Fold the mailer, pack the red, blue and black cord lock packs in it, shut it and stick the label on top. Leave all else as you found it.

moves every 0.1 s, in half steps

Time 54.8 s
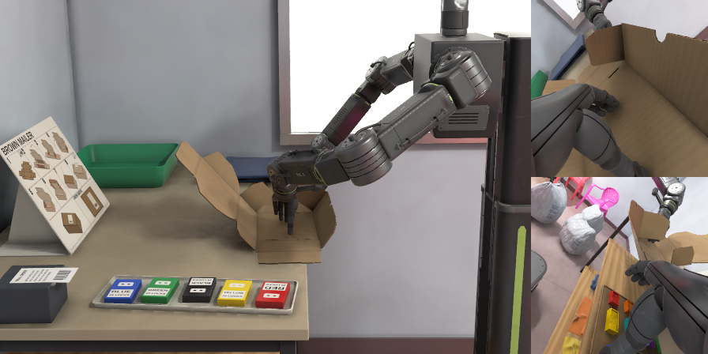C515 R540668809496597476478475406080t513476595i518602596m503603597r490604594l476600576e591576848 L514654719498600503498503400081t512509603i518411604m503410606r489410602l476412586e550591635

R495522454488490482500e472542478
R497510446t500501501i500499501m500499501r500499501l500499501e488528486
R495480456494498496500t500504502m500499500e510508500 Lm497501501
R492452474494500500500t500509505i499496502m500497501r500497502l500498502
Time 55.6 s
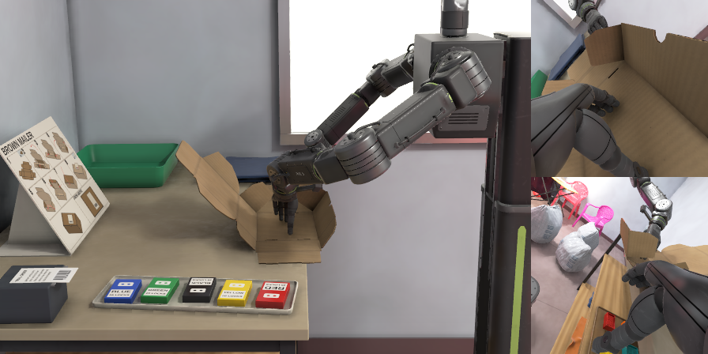C515 R538658798500594466480467408077t514502605i517589601m503595600r491599597l477595580e593577848 L514654719498600503498503400081t512509602i518411604m503410605r489410602l476412586e550590635

R488428466498506510500t501524500i500488503m500493502
R488428462500506508500t500518497i500486503m500490503l500499501
R491432454504506506500t499501500i500495502m500495503r498500500l500499501 Lm499501502
R493434448506504504500t498477501i500507501m500501503r498499501l500498502
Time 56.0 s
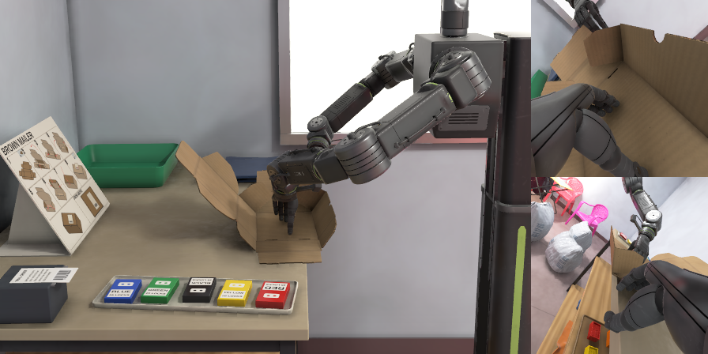C515 R537646792494594466479466408039t514527604i517574605m503584603r492594599l477594581e597571850 L514654719498600503498503400081t512509603i518411604m502410605r489410602l476412586e549590635

R493438442506502502500t499462499i500516498m500507501r498498502l500496503 Lm500501502
R495442438506502500500t499478499i500503500m500494501r498488503l500489507
R497448432508500498500t500487498i500502500m500497500r499490502l500494504
R499454428510500498500t500495499i500501500m500499500r499495501 Lm500501502
